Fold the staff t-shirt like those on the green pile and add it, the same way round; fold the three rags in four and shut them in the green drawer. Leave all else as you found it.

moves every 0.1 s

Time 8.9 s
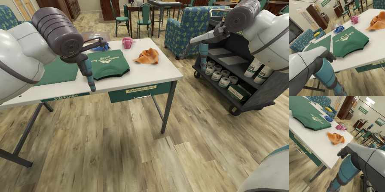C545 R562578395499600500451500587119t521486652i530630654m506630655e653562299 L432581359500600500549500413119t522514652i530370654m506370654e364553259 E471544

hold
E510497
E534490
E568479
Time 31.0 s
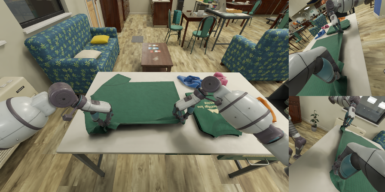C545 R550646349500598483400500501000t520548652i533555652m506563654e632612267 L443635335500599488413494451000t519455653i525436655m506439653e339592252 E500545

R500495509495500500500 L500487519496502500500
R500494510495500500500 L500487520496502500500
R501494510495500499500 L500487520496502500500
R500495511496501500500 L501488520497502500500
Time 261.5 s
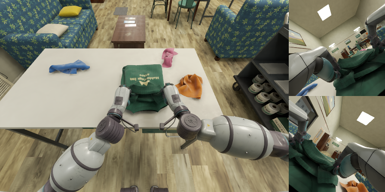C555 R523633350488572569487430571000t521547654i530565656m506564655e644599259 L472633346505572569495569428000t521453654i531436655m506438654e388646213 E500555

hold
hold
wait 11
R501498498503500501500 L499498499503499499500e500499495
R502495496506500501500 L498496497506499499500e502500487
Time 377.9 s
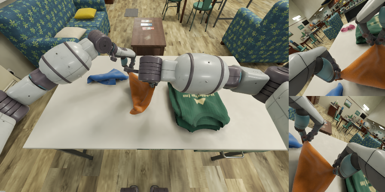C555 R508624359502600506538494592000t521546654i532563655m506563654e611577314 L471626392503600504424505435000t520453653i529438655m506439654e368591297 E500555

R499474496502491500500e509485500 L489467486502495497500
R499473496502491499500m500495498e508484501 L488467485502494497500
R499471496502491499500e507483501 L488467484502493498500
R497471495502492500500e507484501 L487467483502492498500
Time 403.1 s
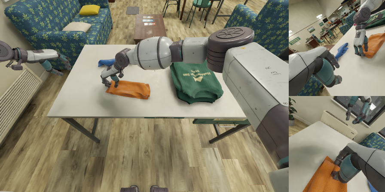C555 R439652381498600500401498516025t522534653i530581654m506580655e564559336 L378617377510598514444517419030t521467653i530417655m506417655e327561242 E500555

R503503500t500504500i500496500m500495500
R503504500t500504500i500496500m500495500
R503503500t500504500i500496500m500495500
R503503499t499504500i500496500m500495500
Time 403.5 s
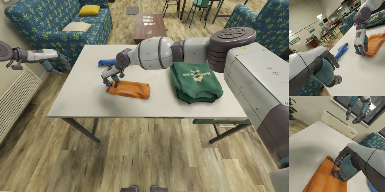C555 R440652381498600500401498516016t522539653i530576654m506574655e565559336 L378617377510598514444517419030t521467653i530417655m506417655e327561242 E500555

R503504499t499504500i500496500m500495500
R503504500t499504500i500495500m500494500
R503503500t500504500i500495500m500494500
Rt499504500i500495500m500494500
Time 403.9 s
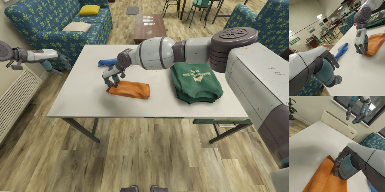C555 R441652380498600501401498516005t522543653i530571655m506567655e566559336 L378617377510598514444517419030t521467653i530417655m506417655e327561242 E500555

Rt500504500i500495500m500494499
R500504500t500504500i500495500m500494500
Rt500505500i500494500
Rt499500500i500494500
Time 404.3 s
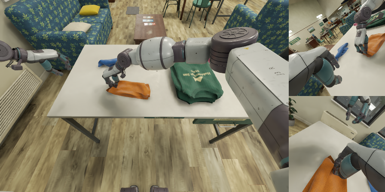C555 R441652380498600501401498516000t522545654i530566655m506563656e566559336 L378617377510598514444517419030t521467653i530417655m506417655e327561242 E500555

R500504500t500502499m500498499
Rt500509498i500494498m500496498
Rt501516495i499491496m501494497
Rt501521493i499489495m501493496
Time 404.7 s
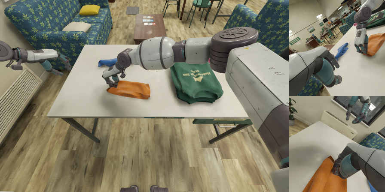C555 R441652380498600501401498516000t522545654i530564655m506562655e566559336 L378617377510598514444517419030t521467653i530417655m506417655e327561242 E500555

hold
hold
R500503500
R500500500
R502496500
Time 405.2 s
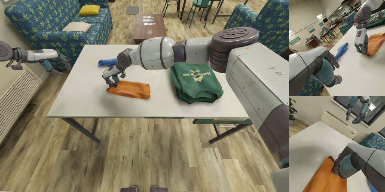C555 R442652380498600500401498516000t522546653i529565655m506562655e566558336 L378617377510598514444517419030t521467653i530417655m506417655e327561242 E500555

R504492499
R507485498
R510481497500500501500
R513480498500500503500e521490497
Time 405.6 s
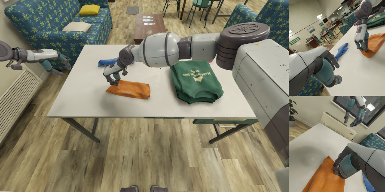C555 R445645379497600501401497516000t522546653i529565655m506562655e571555336 L378617377510598514444518419030t521467653i530417655m506417655e327561242 E500555

R514481497500500506500e526494495
R516482498500501507500
R517483497500500506500
R517484497501500506500
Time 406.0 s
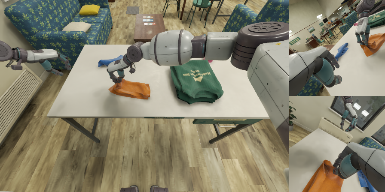C555 R451637378488599502402487516000t522546653i529565655m506562655e582553333 L378617377510598514444518419030t521467653i530417655m506417655e327561242 E500555

R518484496501500507500
R519486496500500506500
R519487497500500506500
R518489498501500505500e525505489
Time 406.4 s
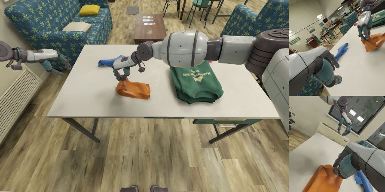C555 R459631377478598503404478516000t522546653i529564655m506562655e595555328 L378617377510598514444518419030t521467653i530417655m506417655e327561242 E500555

R516492498500500505500e521504490
R512494498500500503500e515504492
R508497498500500502500e510504494
R504499499
